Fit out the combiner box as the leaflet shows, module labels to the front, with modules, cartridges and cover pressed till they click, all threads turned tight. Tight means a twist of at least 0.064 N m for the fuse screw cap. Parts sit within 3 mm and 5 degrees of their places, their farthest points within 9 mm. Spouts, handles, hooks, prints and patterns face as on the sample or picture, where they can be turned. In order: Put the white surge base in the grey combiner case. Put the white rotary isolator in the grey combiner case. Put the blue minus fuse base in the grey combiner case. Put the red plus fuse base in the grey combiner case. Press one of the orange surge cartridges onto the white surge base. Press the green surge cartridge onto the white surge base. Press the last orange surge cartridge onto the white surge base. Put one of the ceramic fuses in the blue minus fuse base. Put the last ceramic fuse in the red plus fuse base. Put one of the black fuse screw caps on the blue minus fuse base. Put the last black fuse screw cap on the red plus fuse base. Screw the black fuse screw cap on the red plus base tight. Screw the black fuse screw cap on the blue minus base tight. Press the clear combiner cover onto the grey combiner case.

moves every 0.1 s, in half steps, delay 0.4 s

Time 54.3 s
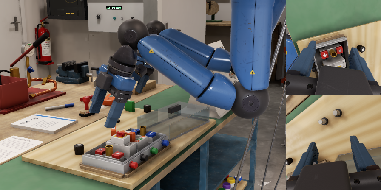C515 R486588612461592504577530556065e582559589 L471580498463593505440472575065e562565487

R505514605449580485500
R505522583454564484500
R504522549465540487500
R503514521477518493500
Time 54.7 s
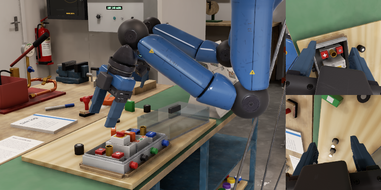C515 R487589641467594496592531478065e573553604 L471580497463593505440472575065e562565487

R501508504488506496500
hold
hold
hold
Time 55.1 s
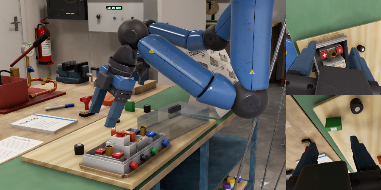C515 R488593659472593478571505430065e565541620 L471580498463593505440472575065e562565487

hold
hold
hold
hold
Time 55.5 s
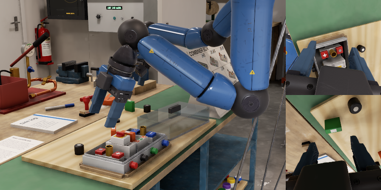C515 R488594660473593474569500428065e564539623 L471580497463593505440472575065e563565487

R500500500
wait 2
R500500500
R500510500e500510500 L500510500e502510500
R500524500e500524500 L500526500e502526500
R500534498e500536500 L500534500e500536500
R500532500e500534500 L500530500e500534500
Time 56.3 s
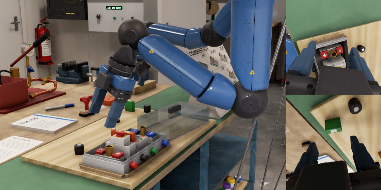C515 R488594660473593474570500428065e564539623 L471580498463593505440472575065e562565487

R500520500e500522500 L500518500e500522500
hold
hold
hold
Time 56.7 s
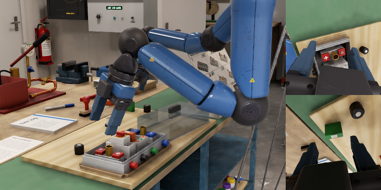C515 R488600660473593474570500428065e564543623 L471586498463593505440472575065e563569487

hold
hold
R498508498
R495516495500498500500
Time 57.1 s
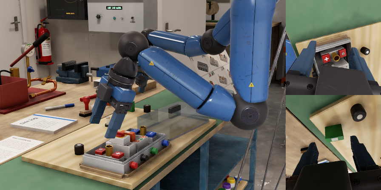C515 R488601660473593474570500428065e564546623 L471588498463593505440472575065e562572487

R491532489
R488544486
R488546486
R489538489
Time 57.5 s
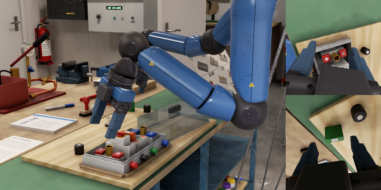C515 R487603660473593474570500428065e564546623 L471588498463593505440472575065e563572487

R493526491
R496512498
R500502500500498500500
hold
